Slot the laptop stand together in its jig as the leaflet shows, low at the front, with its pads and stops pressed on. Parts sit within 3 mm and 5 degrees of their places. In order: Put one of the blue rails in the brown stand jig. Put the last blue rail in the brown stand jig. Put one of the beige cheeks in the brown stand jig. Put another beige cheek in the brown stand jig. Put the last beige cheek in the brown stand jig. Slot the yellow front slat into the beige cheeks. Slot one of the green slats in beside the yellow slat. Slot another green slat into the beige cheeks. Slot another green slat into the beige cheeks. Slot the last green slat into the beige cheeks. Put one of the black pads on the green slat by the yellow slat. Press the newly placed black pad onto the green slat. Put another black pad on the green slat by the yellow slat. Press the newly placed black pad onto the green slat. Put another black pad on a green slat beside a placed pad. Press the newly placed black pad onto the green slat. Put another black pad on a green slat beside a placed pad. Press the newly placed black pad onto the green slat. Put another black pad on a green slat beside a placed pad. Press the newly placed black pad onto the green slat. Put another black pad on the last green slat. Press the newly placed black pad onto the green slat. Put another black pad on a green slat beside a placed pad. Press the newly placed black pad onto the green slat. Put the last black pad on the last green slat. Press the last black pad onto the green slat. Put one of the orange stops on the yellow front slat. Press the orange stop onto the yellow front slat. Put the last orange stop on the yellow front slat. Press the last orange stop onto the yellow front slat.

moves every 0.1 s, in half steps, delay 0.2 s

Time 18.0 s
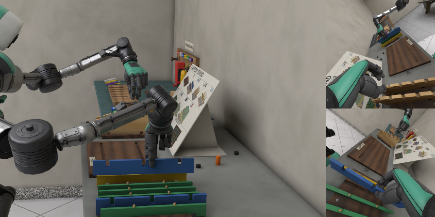C512 R496603558499600499499501600005t516536624i524556626m507557625r490540559l479540554e432573491 L474587689506599486462515591018t515470624i523437625m506437625r490459566l478461560e391574705

R487472588500560500500r499501499l500501499 L497532497515518504500
R485490605500558500500 L497528497513516503500
R483500614502558501500 L500524497509514502500
R484512619502560501500r500502499 L498516499504508501500
R485518621500560500500e544488578
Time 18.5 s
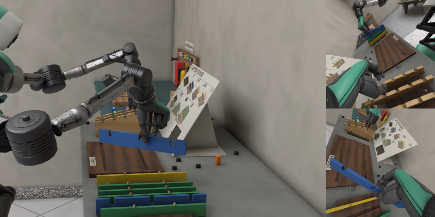C512 R492593578498600499553502585005t516536624i524556626m507557625r490541557l478541551e435568494 L473596688500600499480501598018t515470624i523437625m506437625r490459566l478461560e395575703

R486524616500560500500e542488590
R487530609500560500500e539492600
R489538595501560498500 L500498500
R493544577501558498500
R495554553500548500500
